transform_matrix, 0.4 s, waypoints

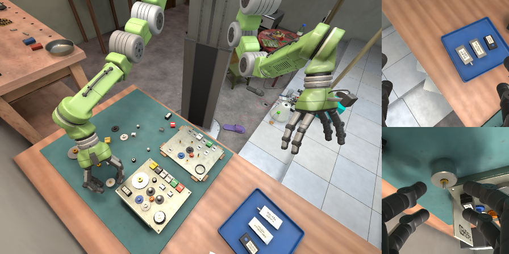R 763 -70 900, 33 43 -84, -79 61 0, 40, tips 18 -28 147, 18 28 147, -18 29 147, -18 -28 147. L 509 469 1120, 53 36 -77, 56 -83 0, 126, tips 18 74 147, 18 -74 147, -18 -74 147, -18 74 147. Base. Camera 886 219 1518, -58 -16 -80, -35 93 8
right matrix: -0.515 -0.790 0.332 0.763 -0.661 0.613 0.433 -0.070 -0.546 0.004 -0.838 0.900; gripper: 0.040; thumb: 0.018 -0.028 0.147; index: 0.018 0.028 0.147; middle: -0.018 0.029 0.147; ring: -0.018 -0.028 0.147
left matrix: 0.633 0.564 0.530 0.509 0.433 -0.825 0.362 0.469 0.642 0.000 -0.767 1.120; gripper: 0.126; thumb: 0.018 0.074 0.147; index: 0.018 -0.074 0.147; middle: -0.018 -0.074 0.147; ring: -0.018 0.074 0.147
base: 0.000 0.000 0.000

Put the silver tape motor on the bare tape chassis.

right matrix: -0.515 -0.790 0.333 0.763 -0.660 0.613 0.433 -0.070 -0.546 0.003 -0.838 0.884; gripper: 0.041; middle: -0.018 0.029 0.146; ring: -0.018 -0.029 0.147
left matrix: 0.632 0.564 0.530 0.509 0.433 -0.825 0.362 0.469 0.642 0.001 -0.767 1.121
